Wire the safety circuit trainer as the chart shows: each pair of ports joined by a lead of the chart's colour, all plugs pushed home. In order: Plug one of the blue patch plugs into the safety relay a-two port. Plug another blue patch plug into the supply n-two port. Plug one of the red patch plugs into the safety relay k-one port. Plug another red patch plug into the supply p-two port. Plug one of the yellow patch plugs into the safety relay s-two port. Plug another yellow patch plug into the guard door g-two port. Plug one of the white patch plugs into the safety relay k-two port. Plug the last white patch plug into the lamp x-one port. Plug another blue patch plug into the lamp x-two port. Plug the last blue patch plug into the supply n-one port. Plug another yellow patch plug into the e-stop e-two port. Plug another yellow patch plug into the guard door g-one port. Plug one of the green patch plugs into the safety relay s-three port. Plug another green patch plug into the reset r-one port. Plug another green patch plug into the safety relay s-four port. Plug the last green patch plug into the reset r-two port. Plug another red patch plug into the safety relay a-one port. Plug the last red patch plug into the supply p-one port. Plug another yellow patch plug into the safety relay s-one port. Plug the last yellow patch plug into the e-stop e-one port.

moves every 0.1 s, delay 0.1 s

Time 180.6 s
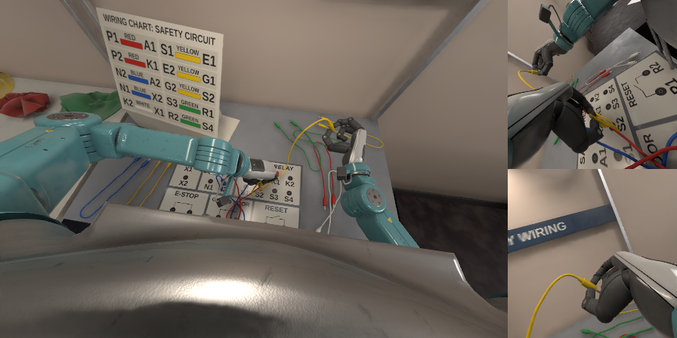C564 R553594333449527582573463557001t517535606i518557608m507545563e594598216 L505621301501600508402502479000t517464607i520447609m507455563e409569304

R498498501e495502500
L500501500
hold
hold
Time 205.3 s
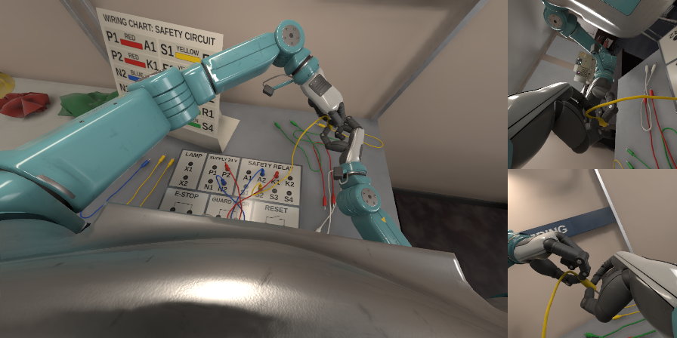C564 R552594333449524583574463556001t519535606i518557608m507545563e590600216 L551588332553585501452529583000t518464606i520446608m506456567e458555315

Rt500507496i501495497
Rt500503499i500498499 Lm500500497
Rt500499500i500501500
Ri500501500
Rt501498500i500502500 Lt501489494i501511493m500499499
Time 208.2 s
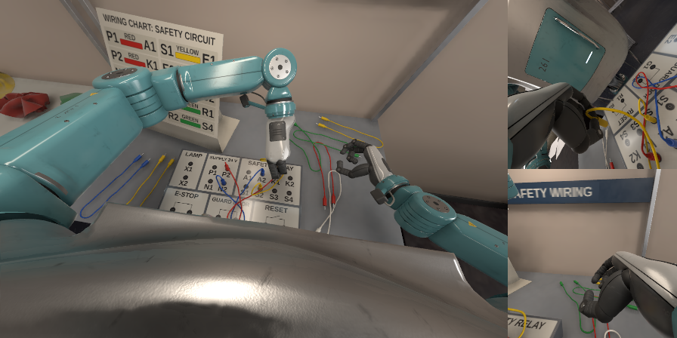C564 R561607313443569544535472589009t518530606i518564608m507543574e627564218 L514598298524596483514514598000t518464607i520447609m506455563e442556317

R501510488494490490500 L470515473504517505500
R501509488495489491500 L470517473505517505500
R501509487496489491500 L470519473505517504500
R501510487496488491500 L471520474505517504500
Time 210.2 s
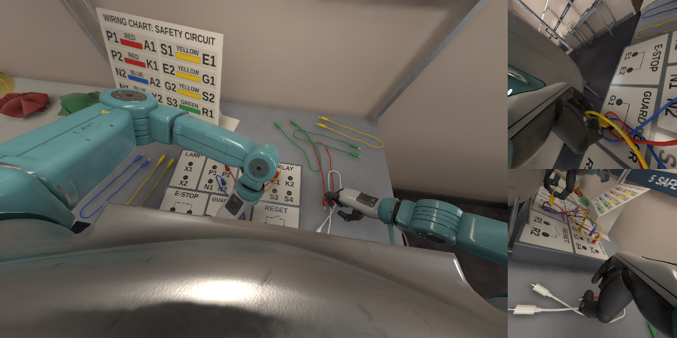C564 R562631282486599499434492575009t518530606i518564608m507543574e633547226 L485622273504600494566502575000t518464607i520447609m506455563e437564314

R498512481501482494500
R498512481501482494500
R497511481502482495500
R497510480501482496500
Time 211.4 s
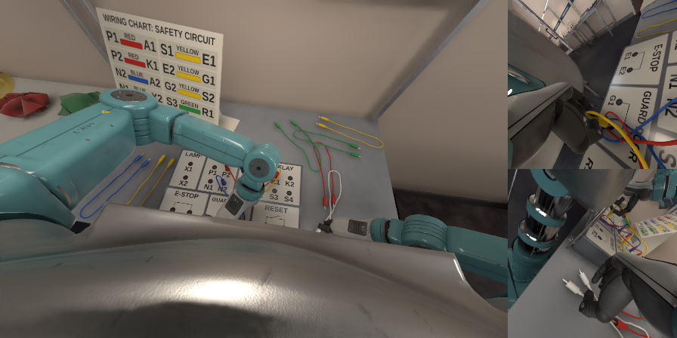C564 R560640265500600500407500537009t518530606i518564608m507543574e632549227 L485622273504600493566502575000t518464607i520447609m506455563e437564314

L498505500496500501500
L499505500
L500504500500500500500
L501504500
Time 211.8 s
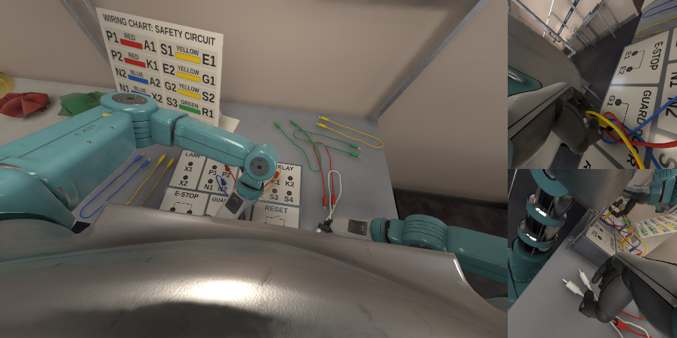C564 R560640265500600500407500537009t518530606i518564608m507543574e632549227 L484624273503599489566506575000t518464607i520447609m506455563e437566313

hold
L500501500
hold
hold
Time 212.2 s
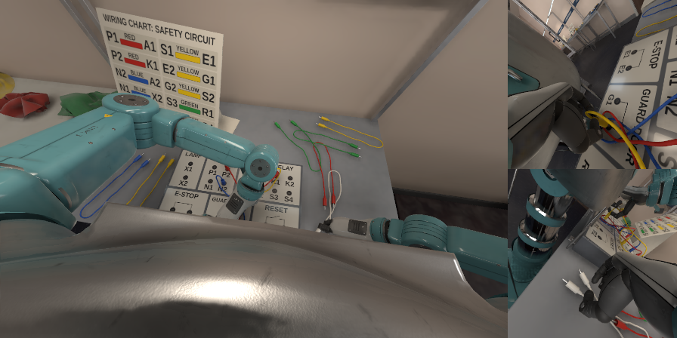C564 R560640265500600500407500537009t518530606i518564608m507543574e632549227 L485625273502599489566506575000t518464607i520447609m506455563e437566313

L500503500504500502500t502486492i502514490
L501506500507500504500t502485492i502515490
L501508501506501504500
L501510501504501502500t502485491
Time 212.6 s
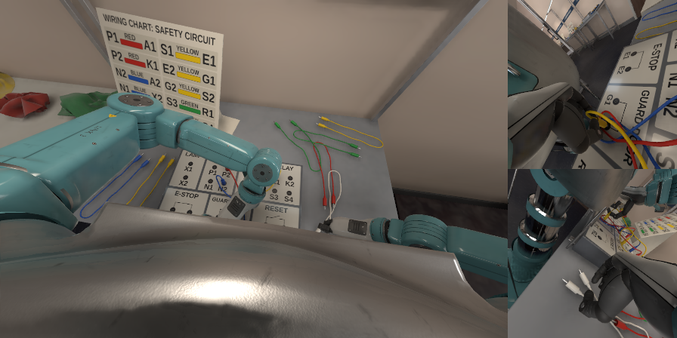C564 R560640265500600500407500537009t518530606i518564608m507543574e632550227 L485626273499600495566504575000t517464607i519447609m506455563e439566313

L500511501
L500513501
L500514501
L500513501501499500500
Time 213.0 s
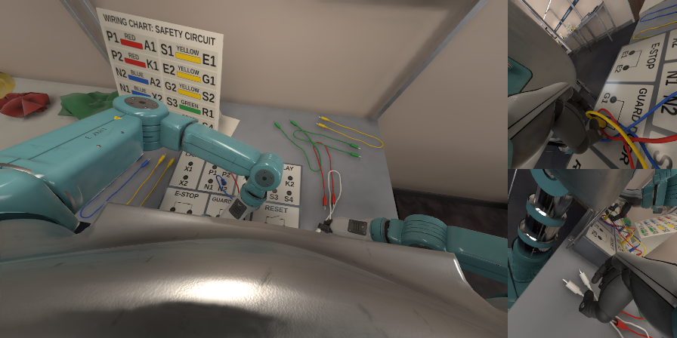C564 R560640265500600500407500537009t518530606i518564608m507543574e632550227 L485629273498600498567503574000t517465606i519447608m506455563e441567312

L500513501
hold
hold
R496507493500499500500 L500506501t502487495i502512494m500500501
R493514486499498501500 L500501501t500500501i500498500m500501505
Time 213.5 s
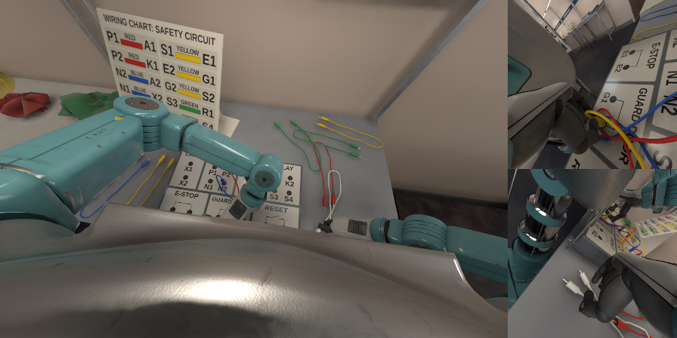C564 R560640265500600500407500537009t518530606i518564608m507543574e632550227 L485629273498600499567503575000t517465605i519446607m506455563e441567312

R494518486 L500498502t498514503i497482502m500500506
R496518491500499500500 L499494501t498520503i497478502m500502508
R498516495 L500486500t498519502i497477501m500500507
R499511498 L500480500i498488500
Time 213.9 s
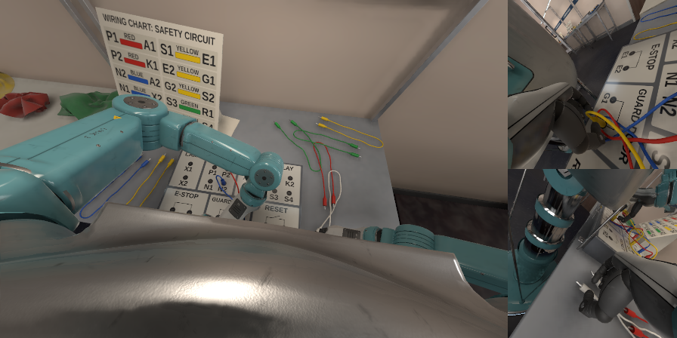C564 R558646260499600500407500535009t518530606i518564608m507543574e631554227 L485628273498600499566503575009t516471607i518437608m506456568e441567312

R500506499 L500476500t500504500m500499503
L500474500
L500476500
L500481500e502488505
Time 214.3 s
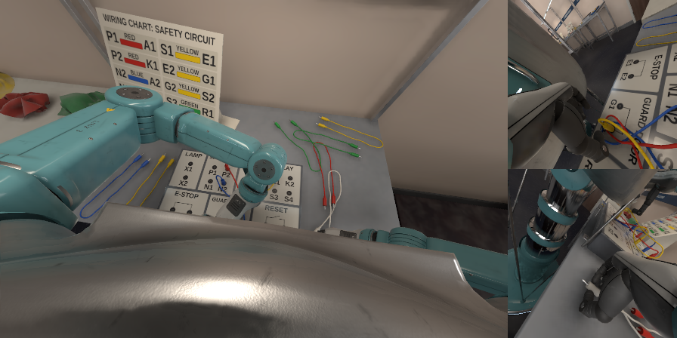C564 R558650259500600500406500535008t518530606i518564608m507543574e630556227 L485618273498600499566502575032t515485609i516421609m506456574e440563314

L500489500
hold
hold
hold
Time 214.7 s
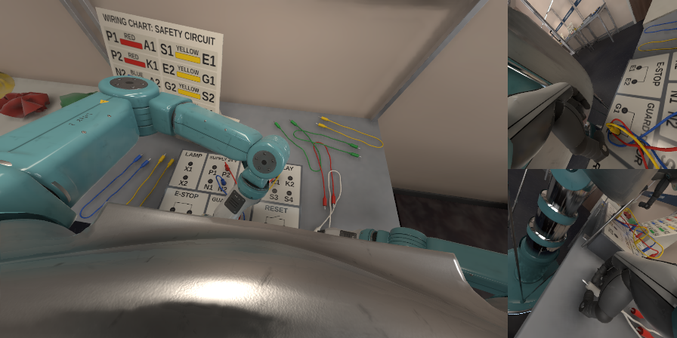C564 R558650259500600500406500535008t518530606i518564608m507543574e630556227 L485612273498600499566503575032t515485609i516421609m506456574e441559316

Rt500505500i501495500 L504498503500496501500t501495498i501506499
R500501500 L509495506500491503500t502490498i502511499
Ri501495500 L514493509501487504500t502489498i502511499
Ri501495500 L518493511501484504500t501490499i501506499
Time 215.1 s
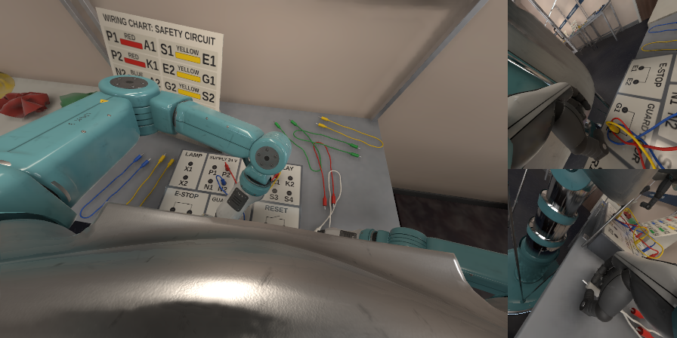C564 R558650259500600500406500535004t518533606i518561608m507543574e630556227 L486611274496600498562504579025t516481607i516426608m506456574e441559316

Rt500498499i500499499 L519493512501483504500t500495500
R500500501t500500498i500497497m500500499 L519494512501483505500t499504500i500502499m500500499
R500496502t500504497i500495496m500500497 L519494512501483505500t499507500i500502500m500501500
R499491503t501506497 L520494512500482504500t500501500i500503501
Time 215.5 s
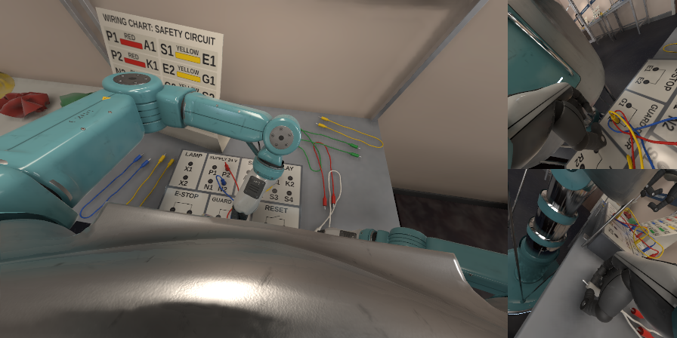C564 R558650259500600500406500535003t518532606i519558607m507543573e630556227 L494608279489599498540506591014t517473607i517432607m506456574e445558316

R498488506503497500500t501506498i501494499m500500497 L519494512500482504500t501497500i500502501
R498486508507494500500t500506498i501494498m500500497 L519495512500483505500i500501500
R498484511510491501500t500506498m500500497 L519495512499484505500t500499499i500501499m500499500
R497483514512490501500t500507497i501493497m500500497 L519495512499483504500t500497498i501504498m500499498
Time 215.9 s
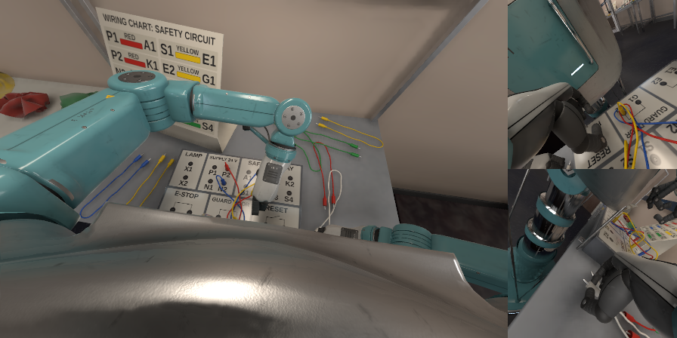C564 R557645262500600505405498531001t518534606i519557607m507543570e631554227 L502606284483598494515508599014t517474607i517435608m506457574e448557316

R497482515513489502500m500500497 L519494512499483504500t500500499i500501500m500499500e507494501
R497482515513489502500 L519494512498483504500t500498500i500502500m500500499
R497483516513489503500m500500497 L519495512498483504500t500499501i499498501m500500501
R496484516512489503500 L519496512498483504500
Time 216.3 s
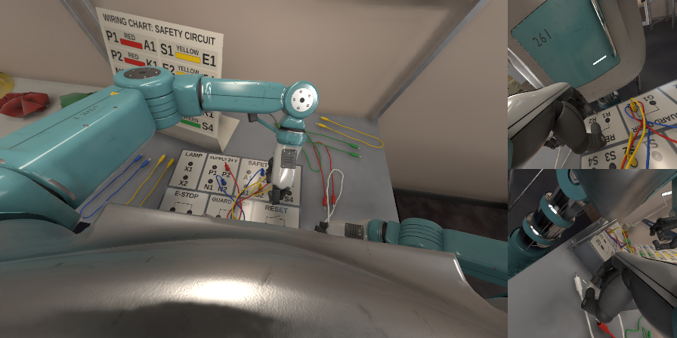C564 R556638268495597523401492515001t518534606i518557608m507543566e632550228 L510603289479597487489511599012t517473605i518436607m506456573e452555316

R496484516512490504500 L518495512498484503500
R496485515511491504500m500501499 L517495512498484503500i500499500
R498487514511492504500 L517496510498485503500
R498488513510492504500 L516496510497486503500
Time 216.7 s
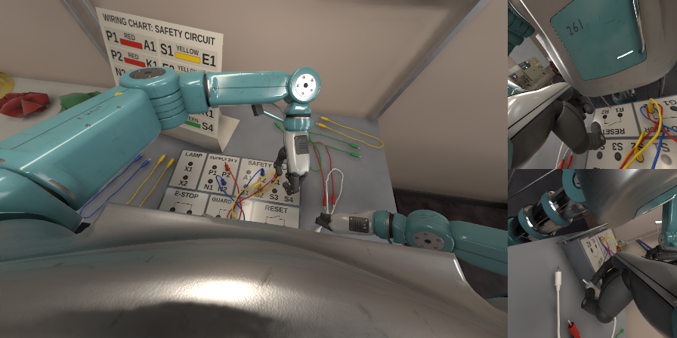C564 R554631276486592537401485498001t518534606i518557608m507543564e633547229 L518601294478595478465513593011t517471606i517435608m506456574e455555316

R497488514510492505500 L516496510497486502500
R496486515510491506500 L517496511497485502500
R496485516510491506500 L517496511497484502500e505496500
R496485516511491506500 L518496512496484502500
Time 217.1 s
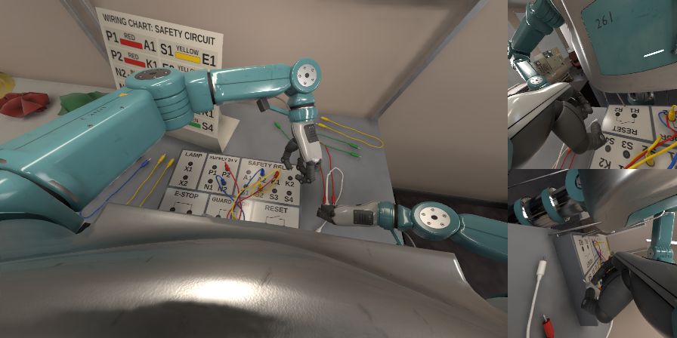C564 R552626281476585547403480486001t518534606i518557608m507544563e633547229 L524599297479593471448515584011t517471606i518435608m506456574e457555315

R496485516510492507500 L518496512496484502500
R497485516510492508500 L519496511496483502500
R497485516509492508500 L519496511496483502500
R497486516509492508500 L518496512496484501500
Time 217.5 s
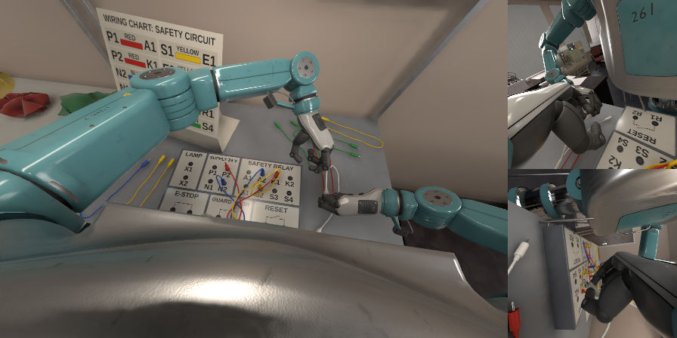C564 R550618289460573555409474468001t518534606i518557608m507544563e632549230 L533597303485590459427517566011t517471606i518435608m506456574e460554315

R497486516509493508500e496514504 L518496512496484501500
R497486516508493508500e495517503 L518497511496484501500
R496486516507493509500e494518506 L519498510496484500500
R497486516507493509500e493518507 L519498510496484500500
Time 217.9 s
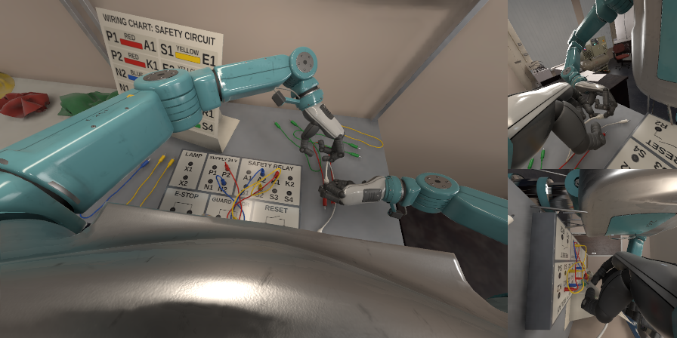C564 R548611296445560558417468455001t518534606i518557608m507544563e631554231 L541596307494587451413519545011t517471606i518435608m506456574e461554314

R497488514506494508500e493517506 L517499509496485500500
R498492510504496506500e494514505 L512500506497489499500
R499495506503498504500e496510503 L507501502498493499500
R499498503e498506500 L503502501
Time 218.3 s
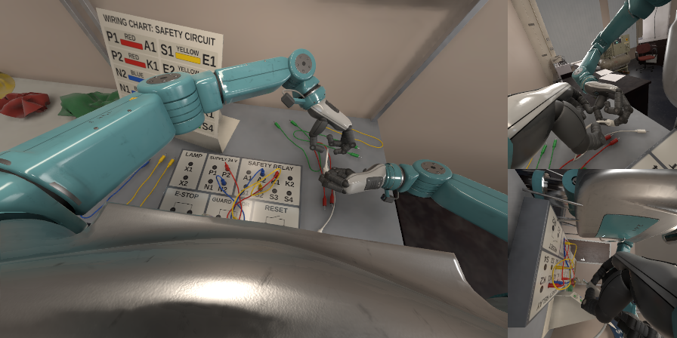C564 R547606302434548557425463445001t518534606i518557608m507544563e628561234 L549595311504584446406521525011t517471606i518435608m506456574e462556314

Re498504499 L501501500
hold
hold
hold
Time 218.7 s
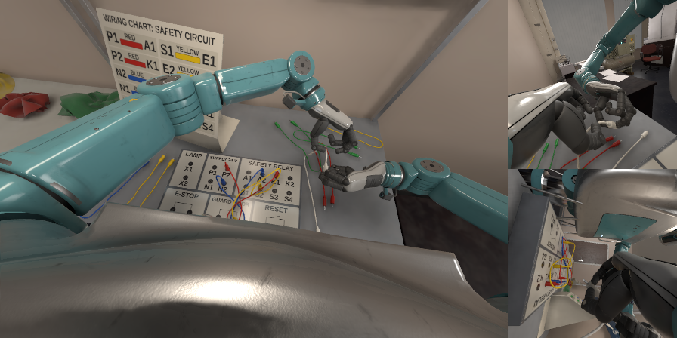C564 R546605303433546558426463444001t518534606i518557608m507544563e627563234 L550595311506584445405522522011t517471606i518435608m506456574e461556313

hold
hold
hold
hold
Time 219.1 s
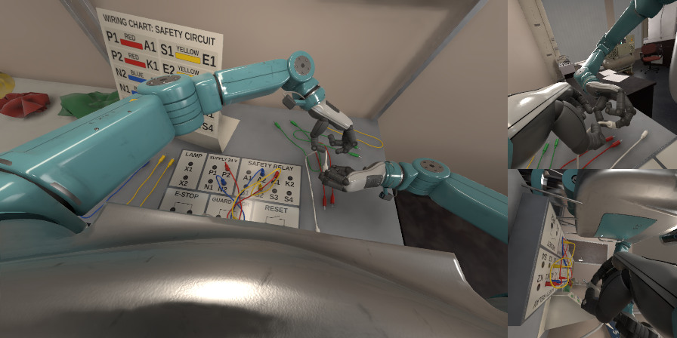C564 R546605303433546558426462444001t518534606i518557608m507544563e627563234 L550596311506584445405522522011t517471606i518435608m506456574e461556313

hold
hold
hold
L500504497499498499500
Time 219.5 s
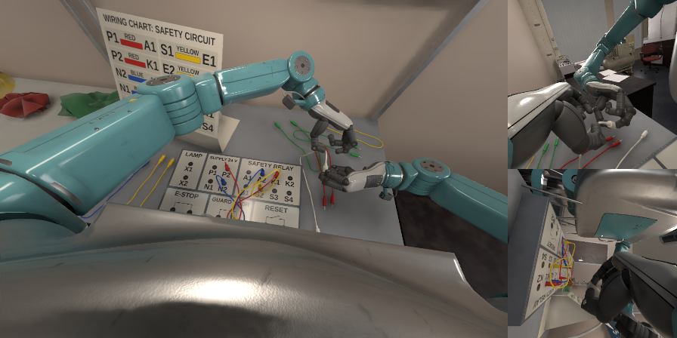C564 R546605303433546558426462444001t518534606i518557608m507544563e627563234 L549596311506584445405522522011t517471606i518435608m506456574e461556313

L499507494499497497500
L498509493498497495500
L497509493498497495500
L497510492498497497500
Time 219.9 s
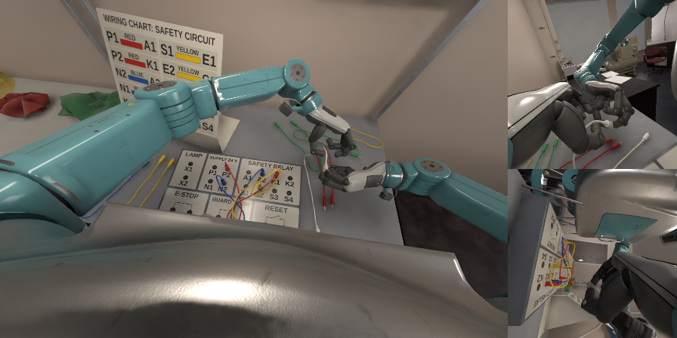C564 R546605303433546558426463444001t518534606i518557608m507544563e627563234 L549598309511582444405526519011t517471606i518435608m506456574e458560313

L497509492499498498500
L498507493
L499506495
hold
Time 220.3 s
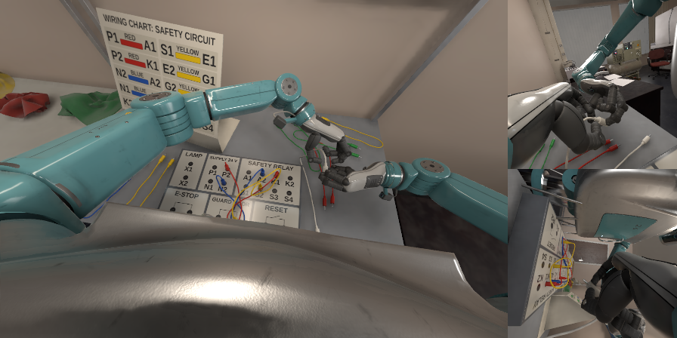C564 R546605303433546558426462444001t518534606i518557608m507544563e628563234 L548602305516581443406529516011t517471606i518435608m506456574e454564312

hold
hold
Lm499500501
hold
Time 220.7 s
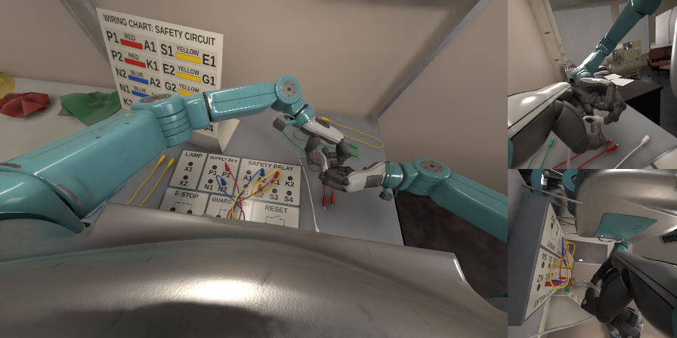C564 R546605303433546558426462444001t518534606i518557608m507544563e627563234 L548602305516581443406529516011t517471606i518435608m506456574e453565312

hold
hold
hold
Lm500501500
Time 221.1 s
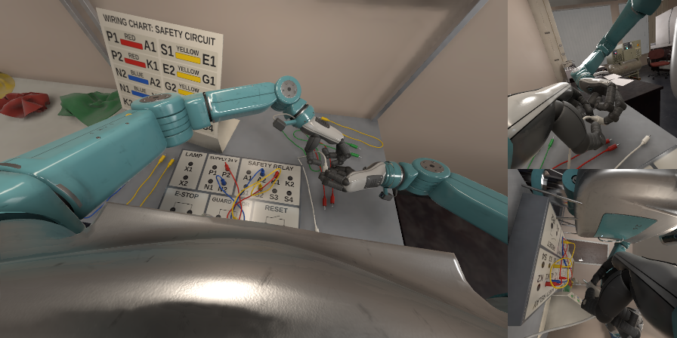C564 R546605303433546558426463444001t518534606i518557608m507544563e627563234 L548602305516581443406529516011t517471606i518434608m506456574e453565312

hold
L500501499t500495500i500505500m501500500
L499500499
L499500499i500505500e497498502
Li501505500e498497502
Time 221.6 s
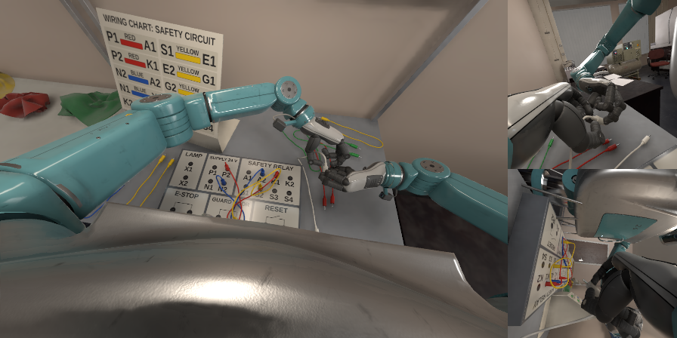C564 R546605303433546558426462444001t518534606i518557608m507544563e627563234 L548602305516581443406529516006t517468606i518438608m506457574e453565312

Li500505500
L500500500t500499500i500505500
Lt500498500i500505500
Lt501497500i501505500
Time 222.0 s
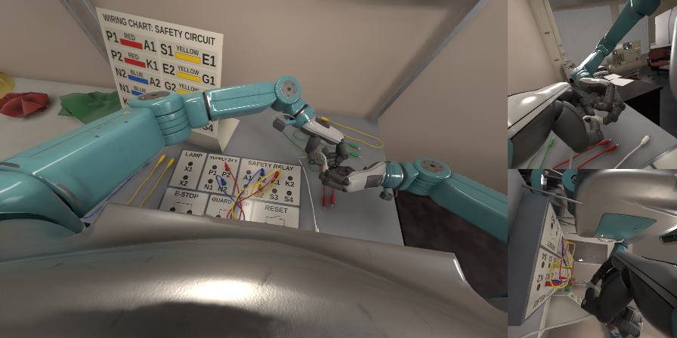C564 R546605303433546558426463444001t518534606i518557608m507544563e628563234 L548602304516581443406529516001t517466606i518443608m507457574e453564313

Rt502506497m500501499 Lt500497500i500501500
Lt500501500i500501499
Lt501497498i501505497m500500499
Lt501493496i502509495m500500497
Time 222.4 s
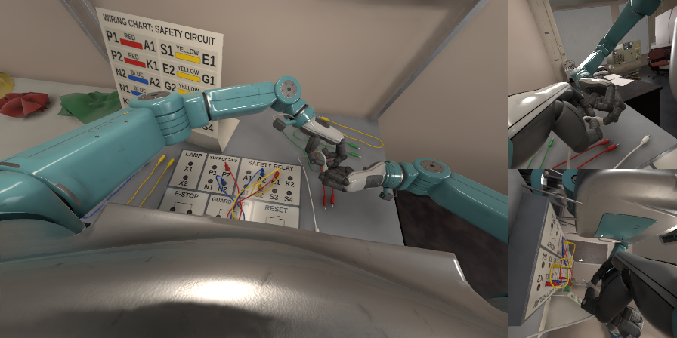C564 R546605303433546558426463444001t518534606i518557608m507545563e628563234 L548602304516581443406529516000t517464607i519445609m507456574e453564313

Lt501490495i502511494
Lm500500497
Lm500500497
Lt501490495m500500497
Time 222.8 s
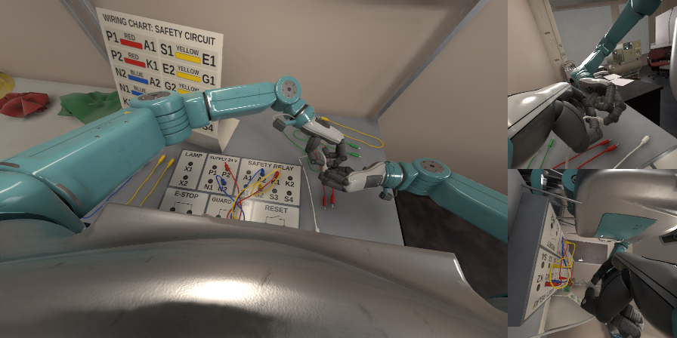C564 R546605303433546558426463444001t519535605i518557608m507545563e627563234 L548602305516581443406529516000t518464606i521446608m507456571e453564312

Lm500500497
Li499511493m500500497
hold
Lm500500497
